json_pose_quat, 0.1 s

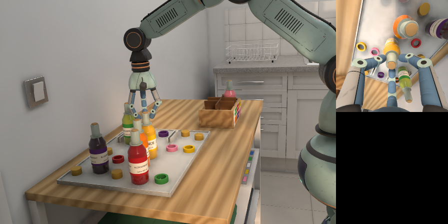R 585 47 165, 0 0 -100, 100 -6 0, 33, tips 0 -23 146, 22 13 146, -21 12 146. Base. Camera 127 1021 478, 34 -90 -28, -94 -34 -8
{"arm": {"position": [0.585, 0.047, 0.165], "rotation": [0.002, 0.729, 0.684, 0.000], "gripper": 0.033, "thumb": [0.000, -0.023, 0.146], "index": [0.022, 0.013, 0.146], "middle": [-0.021, 0.012, 0.146]}, "base": [0.000, 0.000, 0.000]}

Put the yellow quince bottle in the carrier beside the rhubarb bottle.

{"arm": {"position": [0.585, 0.047, 0.159], "rotation": [0.003, 0.729, 0.684, 0.001], "gripper": 0.026, "thumb": [0.000, -0.018, 0.146], "index": [0.019, 0.011, 0.146], "middle": [-0.017, 0.010, 0.146]}}
